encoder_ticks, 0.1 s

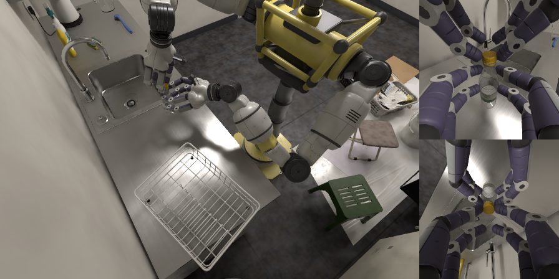R joints 119 37 -101 99 102 -99 24, 702 -302 232, 13 -18 -97, 81 59 0, 26, tips 30 -26 234, 29 26 233, -29 19 232, -29 -20 231. L joints 53 7 -59 112 -152 61 -62, 681 -273 146, 53 -77 -36, -83 -56 0, 29, tips 30 27 234, 29 -27 234, -29 -35 234, -29 35 234. Torso joints 613. Camera 1032 468 1024, -33 -40 -86, -76 64 0
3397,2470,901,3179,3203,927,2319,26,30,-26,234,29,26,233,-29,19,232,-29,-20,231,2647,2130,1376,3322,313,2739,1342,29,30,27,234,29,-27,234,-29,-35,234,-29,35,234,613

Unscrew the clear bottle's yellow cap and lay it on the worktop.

3391,2478,912,3188,3192,936,2244,11,30,-14,230,29,12,229,-29,11,228,-29,-10,228,2647,2130,1375,3322,313,2738,1341,14,30,17,230,30,-10,227,-28,-20,230,-28,20,230,613
